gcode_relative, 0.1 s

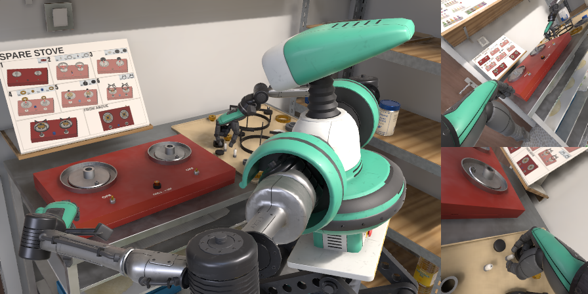R 473 -368 36, 1 0 -100, 96 29 1, 11, tips 15 28 124, 16 65 125, 6 44 75, -10 40 66, -22 39 60. L 479 382 121, 23 -32 -92, -52 76 -39, 90, tips 15 6 125, 21 -99 126, 4 -99 125, -12 -100 122, -28 -99 104. Base. Camera -115 938 729, 38 -81 -44, -89 -44 5

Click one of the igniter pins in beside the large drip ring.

T1 G91 G1 X0.0 Y0.0 Z0.0 A0.0 B0.0 C0.0 S11.1
